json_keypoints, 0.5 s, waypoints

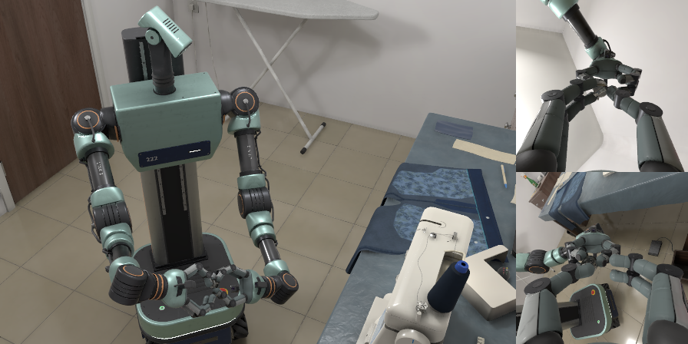R 647 -19 94, -13 83 -54, 81 -22 -54, 19, tips 0 -19 129, 12 17 131, -12 17 131. L 631 0 93, 18 -83 53, 80 -19 -57, 12, tips 0 15 145, 12 -15 146, -12 -14 146. Camera 1556 -199 1131, -77 26 -59, 32 95 0
{"right": {"points": [663.1, -119.3, 158.6, 631.1, -15.1, 104.7, 662.7, -23.5, 83.7], "thumb": [0.0, -18.5, 129.4], "index": [11.5, 17.5, 130.7], "middle": [-11.5, 17.4, 130.6]}, "left": {"points": [609.4, 99.1, 29.0, 643.8, -3.4, 83.5, 618.0, 2.8, 101.9], "thumb": [0.0, 14.6, 145.1], "index": [11.5, -15.3, 146.5], "middle": [-11.5, -14.1, 146.1]}}

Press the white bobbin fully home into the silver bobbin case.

{"right": {"points": [660.7, -108.9, 151.8, 628.9, -4.7, 97.8, 660.4, -13.1, 76.9], "thumb": [0.0, -19.0, 129.5], "index": [11.5, 17.9, 130.7], "middle": [-11.5, 17.2, 130.6]}, "left": {"points": [609.4, 99.2, 29.1, 638.9, -2.2, 87.1, 622.9, 1.7, 98.6], "thumb": [0.0, -3.8, 136.6], "index": [11.5, -0.7, 140.9], "middle": [-11.5, -0.8, 140.8]}}
